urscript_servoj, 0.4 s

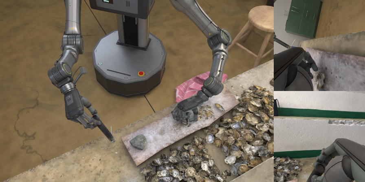R joints 59 -8 63 31 -63 12, 815 165 288, 0 61 -79, 91 33 26, 18, tips 19 37 147, 29 72 149, 8 73 149, -12 51 67, -26 50 60. L joints 0 53 93 89 -52 -95, 576 530 51, 57 11 -82, -28 96 -7, 31, tips 19 -22 130, 19 -90 131, 7 -52 88, -12 -48 78, -26 -46 70. Torso joints 384. Camera 1188 490 1153, -54 -20 -82, -32 95 -2
servoj([1.0361, -0.1437, 1.1005, 0.5457, -1.0928, 0.2050]) # right
rq_move(215) # right
set_thumb([0.019, 0.037, 0.147]) # right
set_index([0.029, 0.072, 0.149]) # right
set_middle([0.008, 0.073, 0.149]) # right
set_ring([-0.012, 0.051, 0.067]) # right
set_little([-0.026, 0.050, 0.060]) # right
servoj([0.0063, 0.9166, 1.6202, 1.5474, -0.9020, -1.6578]) # left
rq_move(185) # left
set_thumb([0.019, -0.022, 0.130]) # left
set_index([0.019, -0.090, 0.131]) # left
set_middle([0.007, -0.052, 0.088]) # left
set_ring([-0.012, -0.048, 0.078]) # left
set_little([-0.026, -0.046, 0.070]) # left
set_torso([0.384])

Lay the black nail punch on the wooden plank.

servoj([1.0358, -0.1436, 1.1013, 0.5464, -1.0928, 0.2051]) # right
rq_move(249) # right
set_thumb([0.022, 0.061, 0.139]) # right
set_index([0.026, 0.059, 0.145]) # right
set_middle([0.007, 0.061, 0.144]) # right
set_little([-0.026, 0.049, 0.061]) # right
servoj([-0.0362, 1.0393, 1.7519, 1.5851, -0.8618, -1.5304]) # left
rq_move(184) # left
set_thumb([0.019, -0.021, 0.131]) # left
set_index([0.019, -0.090, 0.132]) # left
set_little([-0.025, -0.046, 0.070]) # left
